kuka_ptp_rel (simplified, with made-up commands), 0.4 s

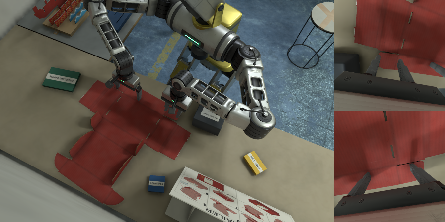R joints 113 35 -112 113 -81 73 -117, 406 -112 15, 9 1 -100, 19 -98 0, 108. L joints 103 43 -91 128 -88 87 -84, 359 117 54, 19 -5 -98, 19 -98 8, 46. Torso joints 227. Base. Camera 696 413 990, -31 -30 -90, -68 73 -1

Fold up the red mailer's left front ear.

R: PTP_REL {A1 0.00, A2 0.07, A3 -0.02, A4 0.06, A5 -0.04, A6 -0.04, A7 0.00}
R: GRIP(110.0)
L: PTP_REL {A1 -3.60, A2 2.15, A3 -2.53, A4 1.94, A5 -5.25, A6 -2.27, A7 -0.07}
